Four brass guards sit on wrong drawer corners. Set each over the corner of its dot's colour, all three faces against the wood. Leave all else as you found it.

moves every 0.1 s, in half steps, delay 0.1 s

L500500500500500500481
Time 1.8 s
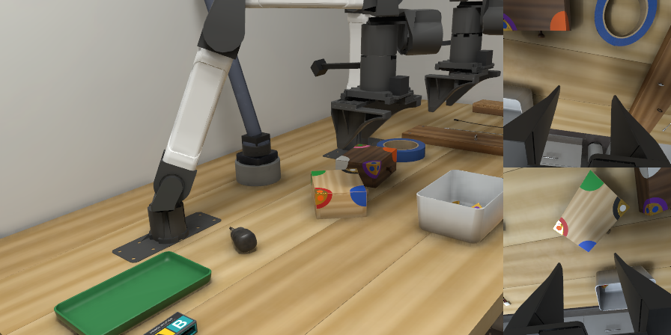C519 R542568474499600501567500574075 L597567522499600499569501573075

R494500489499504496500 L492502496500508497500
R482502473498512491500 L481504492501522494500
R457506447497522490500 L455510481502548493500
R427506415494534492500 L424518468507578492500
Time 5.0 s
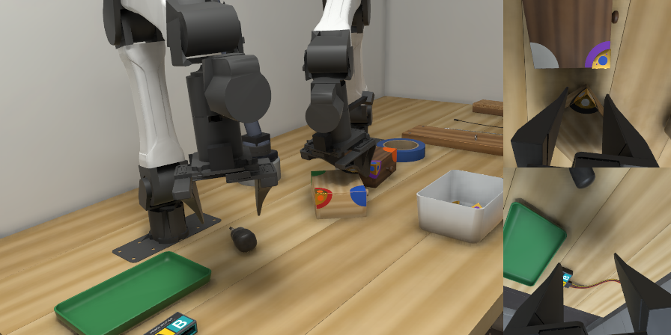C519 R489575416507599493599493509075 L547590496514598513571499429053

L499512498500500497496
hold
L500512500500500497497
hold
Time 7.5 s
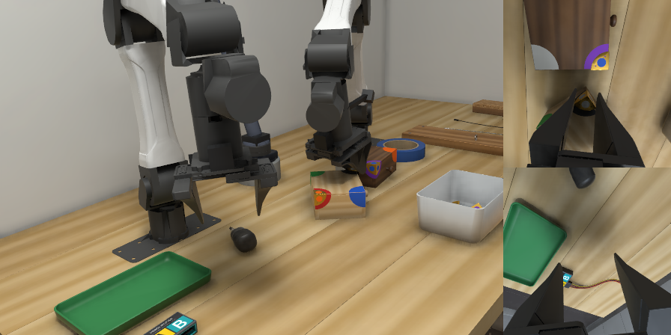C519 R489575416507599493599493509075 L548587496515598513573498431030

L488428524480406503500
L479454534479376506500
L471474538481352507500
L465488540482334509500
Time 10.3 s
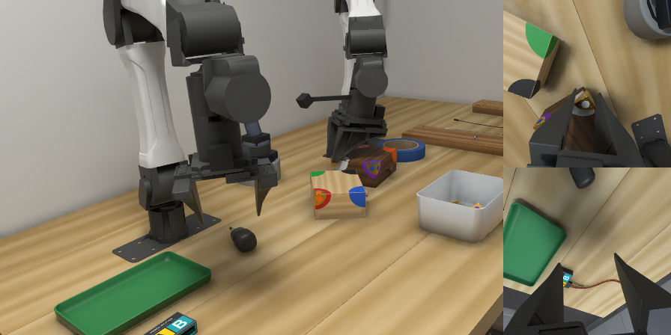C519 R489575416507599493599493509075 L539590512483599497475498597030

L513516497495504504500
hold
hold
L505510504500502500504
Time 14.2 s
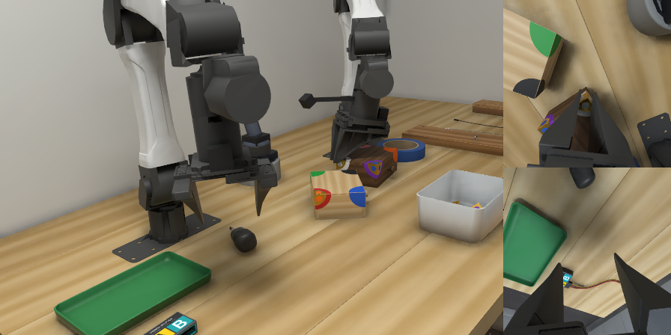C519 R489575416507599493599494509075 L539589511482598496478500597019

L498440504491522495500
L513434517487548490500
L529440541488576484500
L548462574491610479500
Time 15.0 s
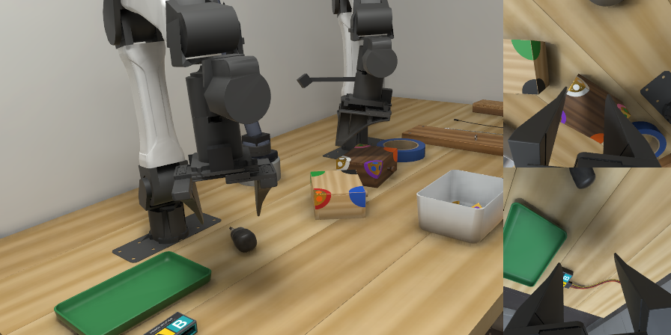C519 R489575416507599493599494509075 L545581520489599497532507595056

L575506616500676477500
L569522596503654480500
L559534570504628482500
L547540544503594488500
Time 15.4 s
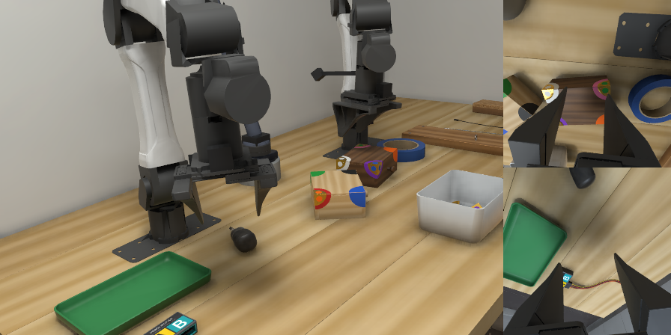C519 R489575416507599493599494509075 L552581533497600499585503553056

L536542523504562492500
L525534506501538494500
hold
hold
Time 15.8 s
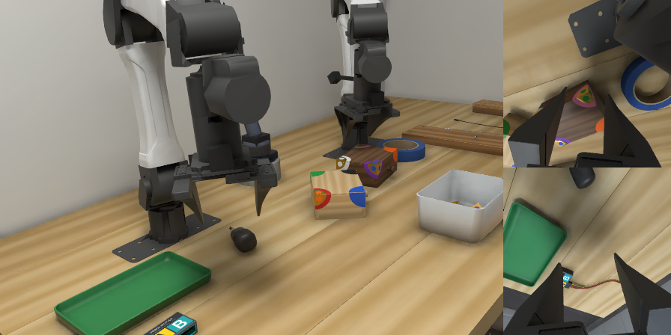C519 R489575416507599493599494509075 L556585538500600503596499528056

hold
L506510498500504497495
L506512498
L508516497
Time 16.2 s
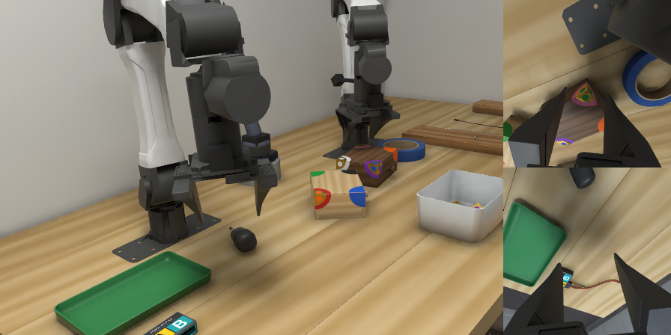C519 R489575416507599493599494509075 L557586537501600501597499524051

L508522494502502496500
L511528491
L511530489
L511528489
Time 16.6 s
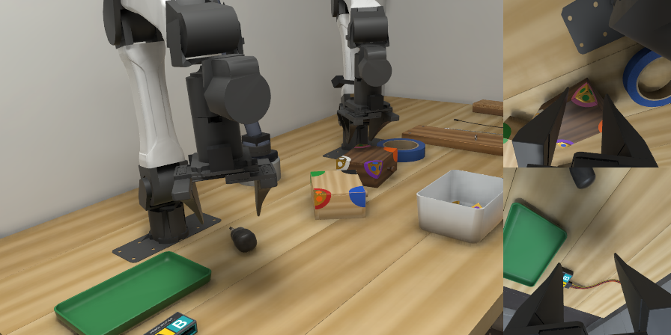C519 R489575416507599493599494509075 L557587537501600501597499524051

L510524487
hold
hold
hold
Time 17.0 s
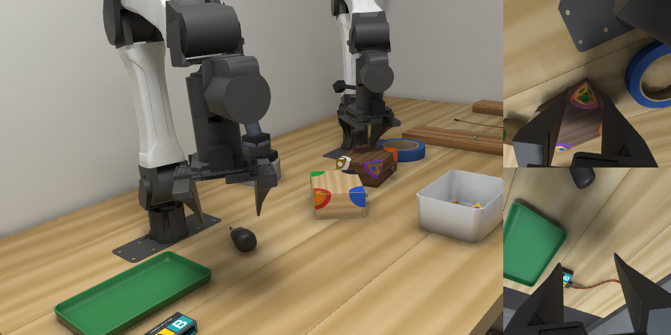C519 R489575416507599493599494509075 L558590535501600502597498524051

L506510501500502497500
hold
L505510504500502497497
hold
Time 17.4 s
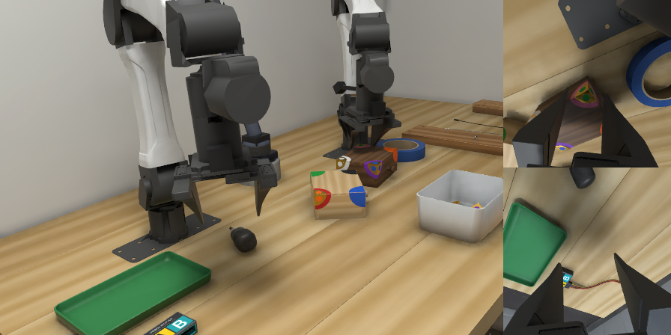C519 R489575416507599493599494509075 L558590535502600501597498523051

L507508502500502497497
hold
L506506501500502497497
hold
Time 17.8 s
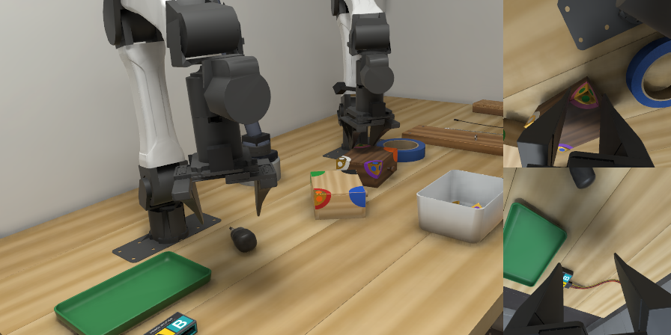C519 R489575416507599493599494509075 L558590535499600499597501526042

L506506501500502497497
hold
L506506501500502497497
hold
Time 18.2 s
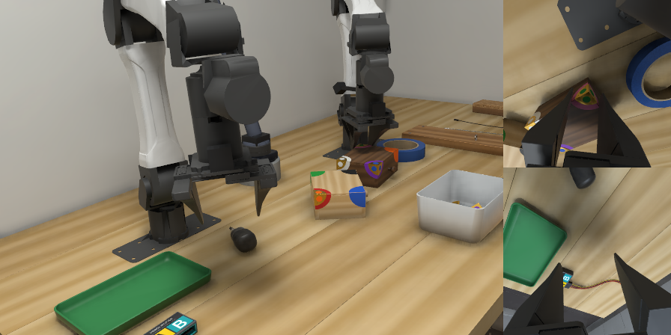C519 R489575416507599493599494509075 L558590535501600501597498523037

L506506501500502497497
hold
L506508498500502497497
hold
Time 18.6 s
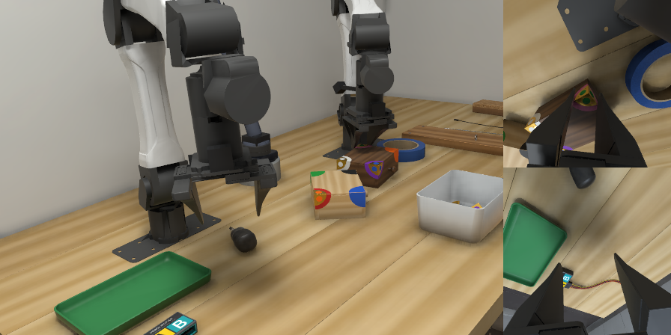C519 R489575416507599493599494509075 L558590536501600502597498523031

L506508495498502497497
hold
L506508495
L506508495498502497496
L506508495498502497509
L505506496
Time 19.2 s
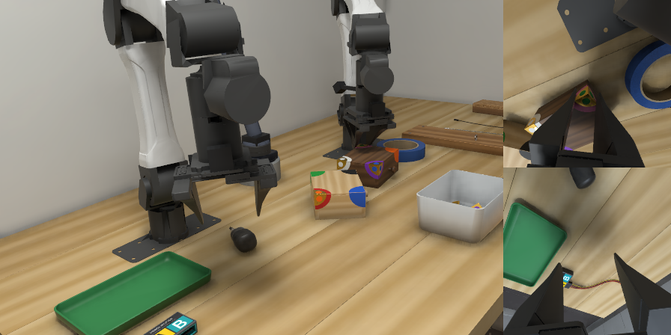C519 R489575416507599493599494509075 L558590536501600502597498523030

L503496498498500497500
L499482498
L494462502496498498500
L487444500497494500500
L471432482497486500500
L448430459498478501500
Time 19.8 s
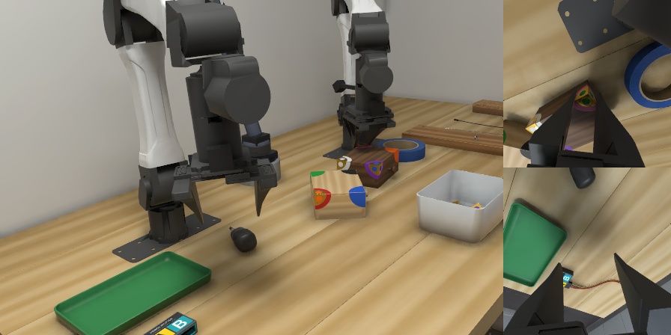C519 R489575416507599493599494509075 L557589536501600502597498523031

L421448424500464503500
L394468392500452503500
L376486369501440504500
L361494357498432504500
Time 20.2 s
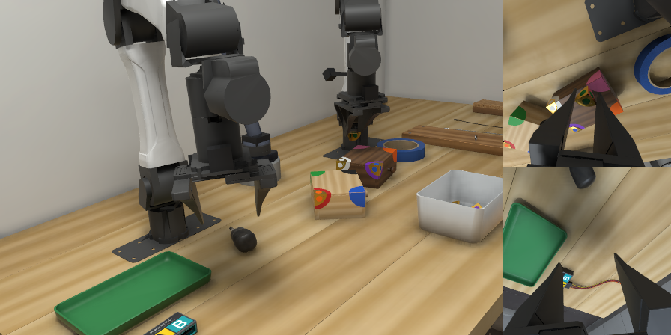C519 R489575416507599493599494509075 L549580526501600500595499531031

L359500354498428504500
L360504358495428504500
L378516375495434504500
L402528399496444505500
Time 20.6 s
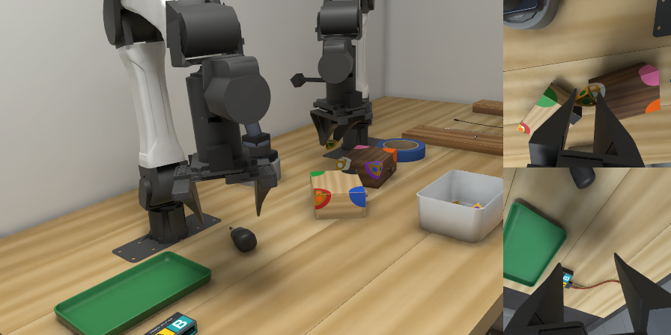C519 R489575416507599493599494509075 L534580511501600501586499550031

L437540438500456503500
L467546470506468501500
L483538488
L491526495
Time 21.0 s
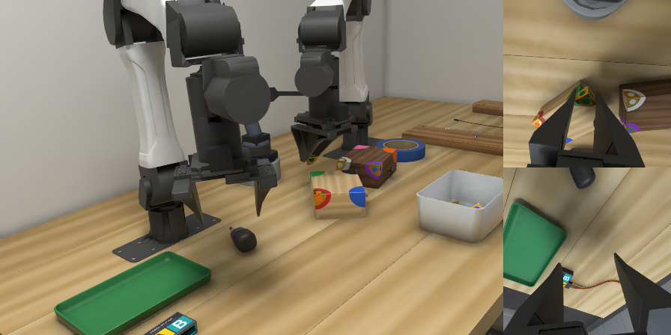C519 R489575416507599493599494509075 L524584500501600500574499567031

hold
hold
L498522501
L502526499504496502500
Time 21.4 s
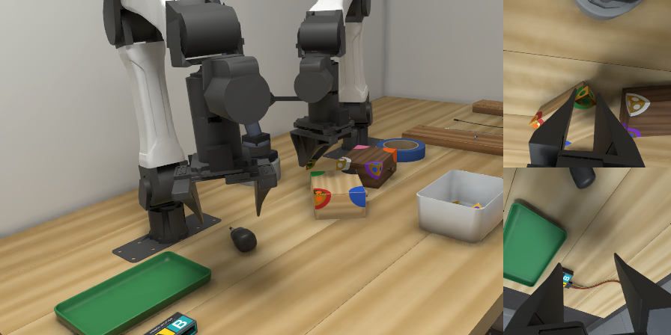C519 R489575416507599493599494509075 L523585499501600500571499570031

L505536494504498502500
L507540487504500502500
L509538475502500503500
L510532467498502504500
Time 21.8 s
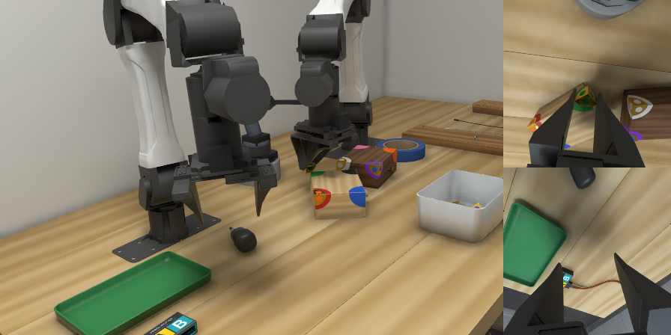C519 R489575416507599493599494509075 L524588498500600501570499571031

L509522465496502505500
L504512466
hold
L499504476495502504500
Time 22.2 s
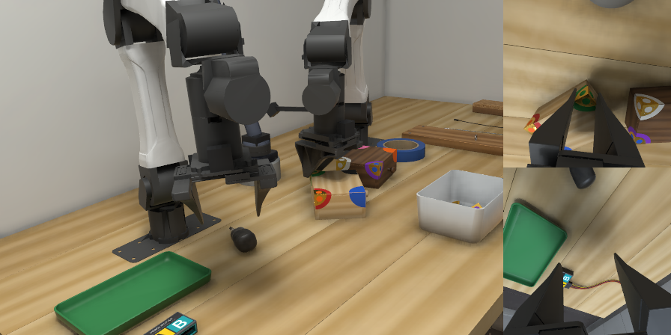C519 R489575416507599493599494509075 L525590495499600501570500571031

L498504478
hold
L498504481496502501510
L498504481496502501503
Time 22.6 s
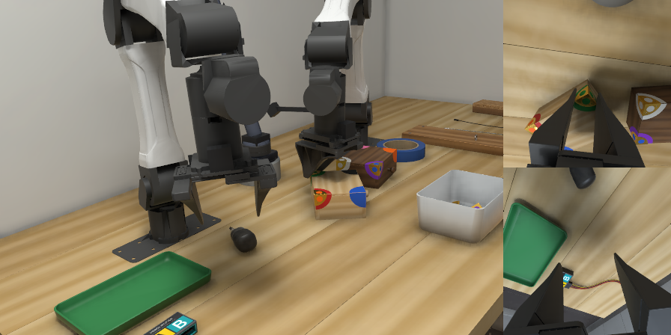C519 R489575416507600493599494509075 L525590495499600501571500571035

hold
L499504483497500502508
hold
hold
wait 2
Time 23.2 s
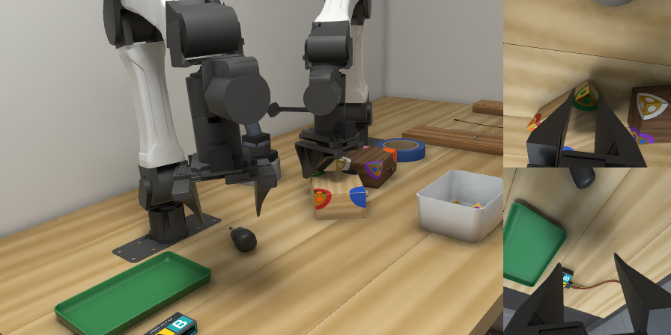C519 R489575416507600493599494509075 L525590495499600500571501571034

hold
hold
L497504487498502501500
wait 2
L496502498497500500500
L495500506496498498500
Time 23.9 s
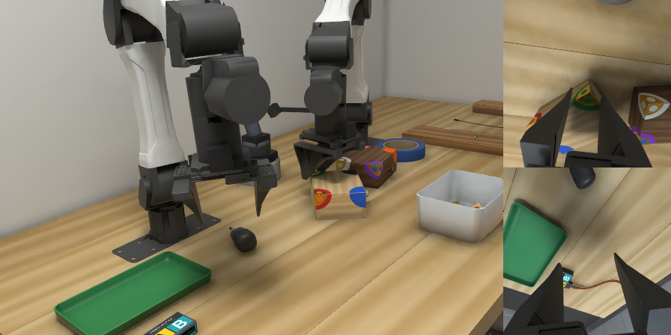C519 R489575416507600493599494509075 L525590494498600500571501571042

L490500513495498496500
L487500520496498495500
L486498524
L485494519496498495495
L489490511
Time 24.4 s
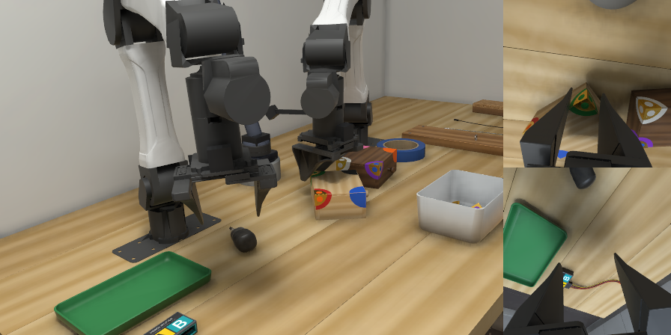C519 R489575416507600493599494509075 L524591496500600501571500570042

L493490508496496498480
L498492507496496498500
L501494507
hold
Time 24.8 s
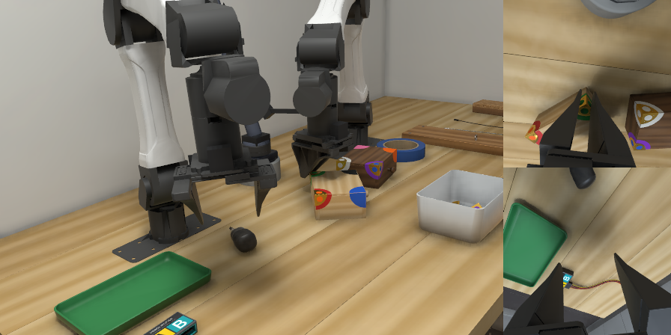C519 R489575416507600493599494509075 L522591497501600500571499571017

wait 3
L504488495496500501500
L506484488497502502500
L509486485498502501500
L511490484501502502500
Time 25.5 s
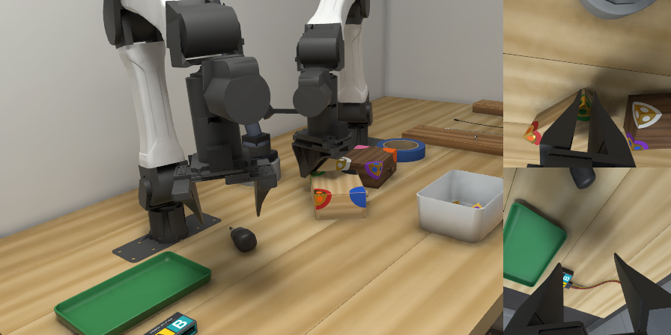C519 R489575416507600493599494509075 L523591498501600500570499571017

L509492483
L509494483
L507500489
hold
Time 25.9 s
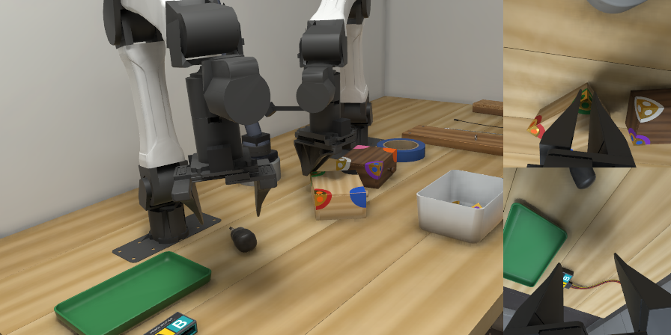C519 R489575416507600493599494509075 L524589496500600500570500571017

hold
L495484496498500501539
L493466498494500502500
L511454507492506499500
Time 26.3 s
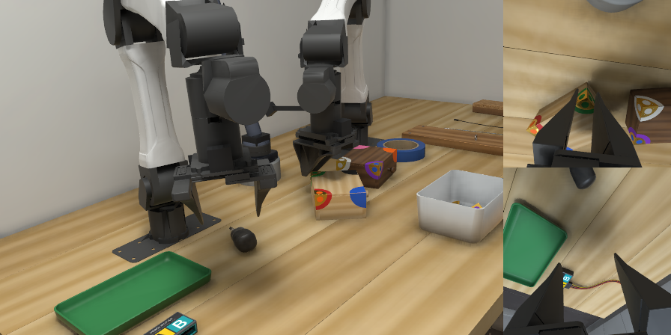C519 R489575416507600493599494509075 L524589496500600500571500571036

L538446516485516494500
L583438512467534487500
L627436508450554481500
L671456509437570468500
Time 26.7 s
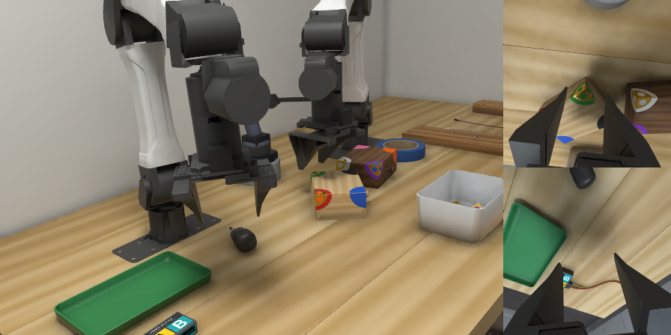C519 R489575416507600493599494509075 L529583497501600491575505566056

L693478505430582458500
L677502497432582454500
L644520490440576458500
L599528481453560466500
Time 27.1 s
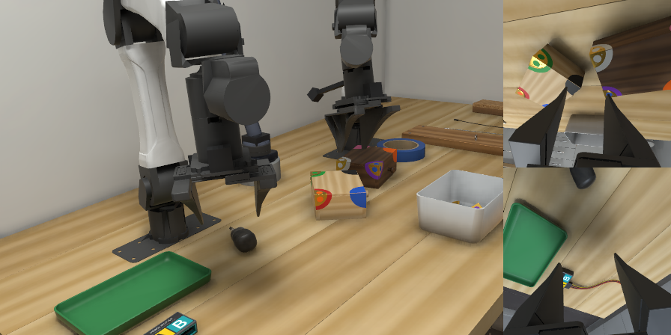C519 R489575416507600493599494509075 L552581502509593465591507541056

L560528473
L531518471477530483500
hold
hold
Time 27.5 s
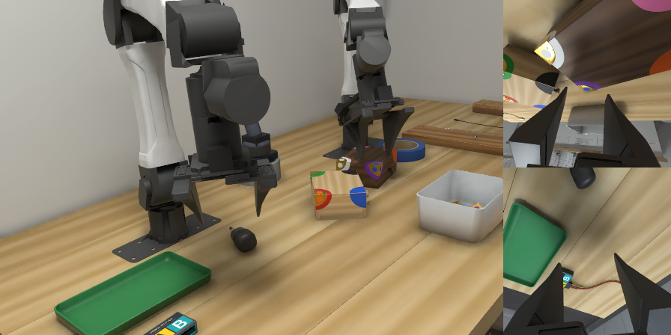C519 R489575416507600493599494509075 L559585502510589455596502526056

hold
L507498492492500496500
L508502497493496498500
L508506497493494498500
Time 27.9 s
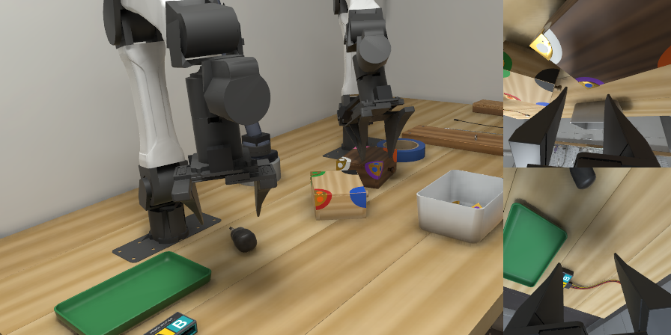C519 R489575416507600493599494509075 L559585499510587452597501523056

L505508496492494499500
L502512496490494500500
L498514497
L496512498
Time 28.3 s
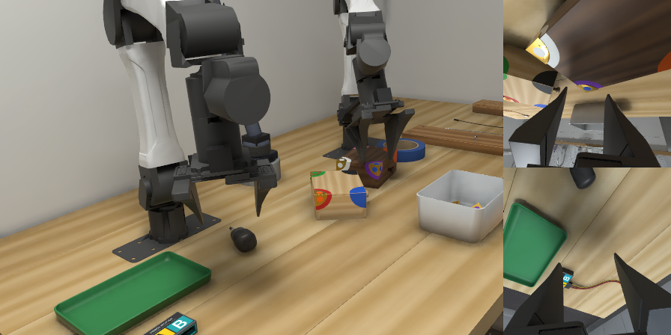C519 R489575416507600493599494509075 L559587500511587451597501524056

L498510497
hold
hold
L499498496
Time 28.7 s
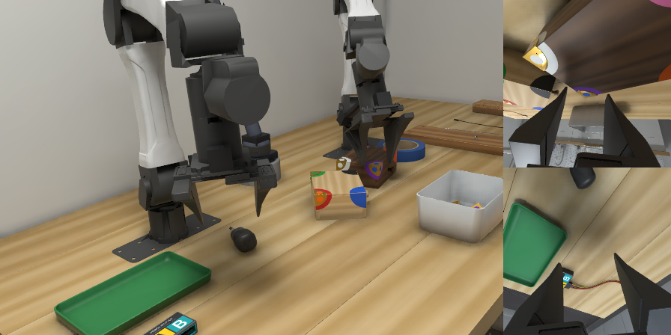C519 R489575416507600493599494509075 L559588500511586451597502525056

hold
L499498498494498499497
L499500498494498499496
L500500500
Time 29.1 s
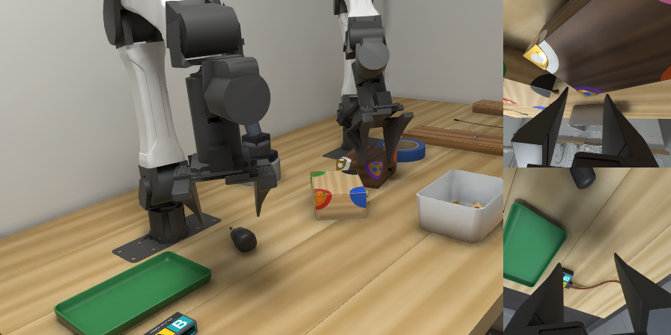C519 R489575416507600493599494509075 L559588500511586450597502525052

L500500500496498501497
hold
L500498497496498501497
hold
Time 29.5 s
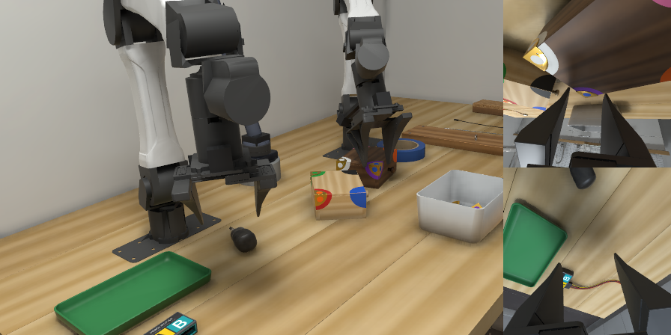C519 R489575416507600493599494509075 L559588500511586450597502525046

L500498497497498500497
hold
L500498497497498500497
hold
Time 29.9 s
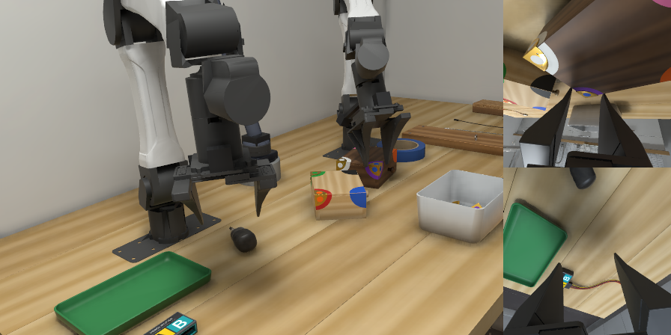C519 R489575416507600493599494509075 L559588500511586450597502525040

L500498497496498501497
hold
L500498497497498500497
hold
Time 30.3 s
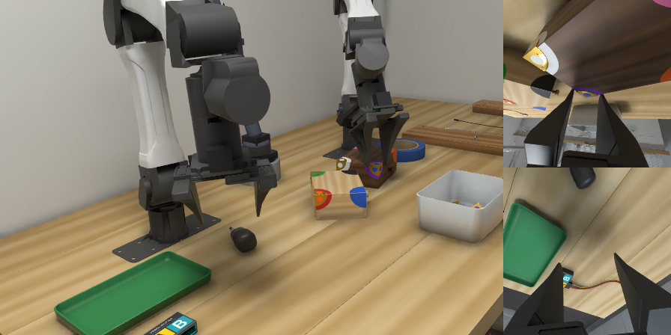C519 R489575416507600493599494509075 L559588500511586450597502525034

L500498497497498500497
hold
L500500500497498500497
hold
